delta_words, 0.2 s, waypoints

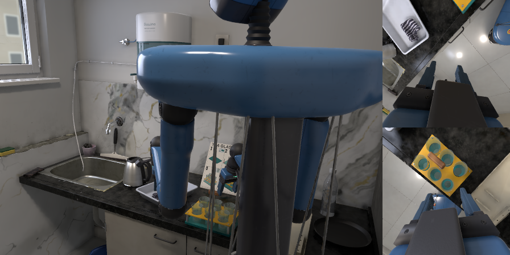R 177 594 1249, -13 94 32, 92 0 39, 67. L -147 585 1285, -8 95 29, 9 29 -95, 50. Base. Camera 810, 0 23 97, 100 -2 0

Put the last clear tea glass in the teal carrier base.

done
